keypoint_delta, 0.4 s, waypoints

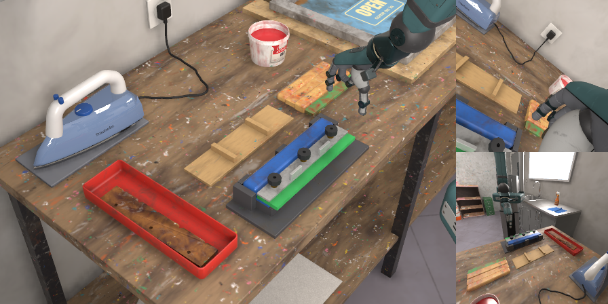R 234 774 1012, 0 100 0, -57 0 82, 55, tips 15 -1 124, 15 95 125, 6 43 74. Base. Camera 955, -1 67 74, 100 1 0

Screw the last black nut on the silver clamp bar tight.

R514456482502499494497500502t500499500i500501500m500500500 B500500500
